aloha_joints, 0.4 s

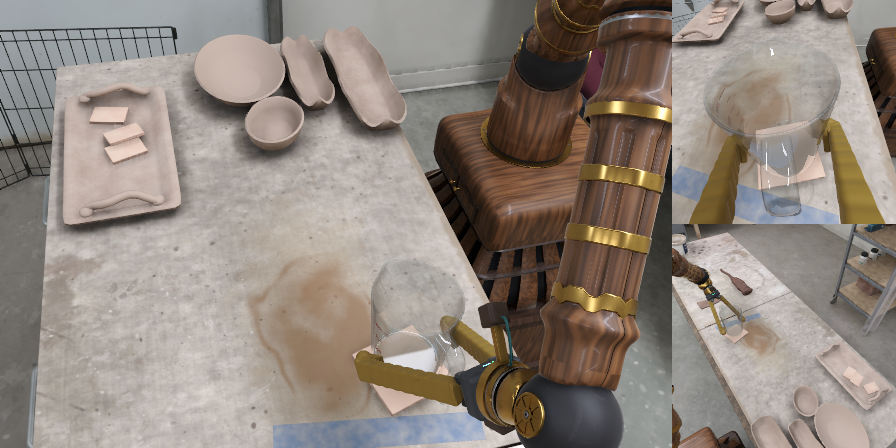R joints -61 40 93 -29 87 -29, 524 576 66, 15 -72 -68, -98 -21 0, 115. Camera 769 1012 837, -19 -65 -73, -97 25 3
[-1.057, 0.699, 1.616, -0.509, 1.513, -0.506, 0.82]

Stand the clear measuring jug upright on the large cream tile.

[-1.056, 0.701, 1.619, -0.510, 1.508, -0.505, 0.76]
